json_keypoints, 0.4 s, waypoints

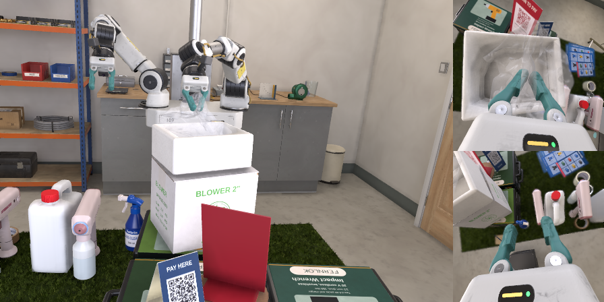R 481 -349 524, 67 0 -74, 1 -100 0, 40. L 678 -79 507, 72 2 -69, 2 -100 0, 1. Camera 1711 -224 705, -93 22 -30, 20 98 8
{"right": {"points": [400.8, -349.5, 613.1, 480.6, -318.7, 523.6, 481.1, -379.2, 523.7]}, "left": {"points": [591.2, -81.0, 589.7, 678.1, -89.9, 506.8, 677.6, -68.4, 506.7]}}

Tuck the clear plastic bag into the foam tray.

{"right": {"points": [400.6, -351.3, 612.7, 480.2, -319.7, 523.4, 481.3, -380.2, 523.4]}, "left": {"points": [621.0, -72.6, 533.0, 702.1, -92.0, 444.0, 701.0, -48.5, 444.1]}}
